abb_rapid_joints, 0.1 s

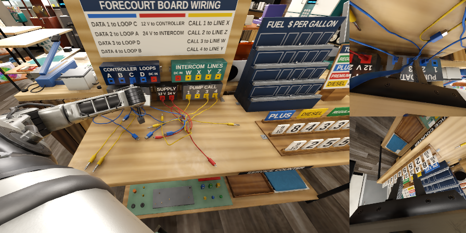R joints 104 85 -92 129 70 -70 48, 445 -330 241, 64 0 -77, 0 100 0, 27. L joints 14 66 -26 114 17 -84 71, 453 470 83, 49 57 -66, -65 75 16, 27. Torso joints 443. Base. Head 32 43. Camera 110 44 471, 62 38 -68, 52 -85 0
T_ROB_R: MoveAbsJ [104.1,84.7,-92.2,129.1,69.7,-70.4,48.1], vmax, fine, tool0;
T_ROB_R: g_MoveTo 27.5;
T_ROB_L: MoveAbsJ [14.4,66.4,-26.0,114.2,17.0,-84.2,71.5], vmax, fine, tool0;
T_ROB_L: g_MoveTo 26.7;
Set_torso [442.6];
Set_base [0.0,0.0,0.0];
Set_head [31.6,43.0];

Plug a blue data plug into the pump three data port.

T_ROB_R: MoveAbsJ [104.1,84.7,-92.2,129.1,69.7,-70.3,48.0], vmax, fine, tool0;
T_ROB_L: MoveAbsJ [24.2,56.1,-33.4,112.1,10.7,-100.6,65.9], vmax, fine, tool0;
Set_base [0.1,0.0,0.0];
Set_head [31.4,43.0];
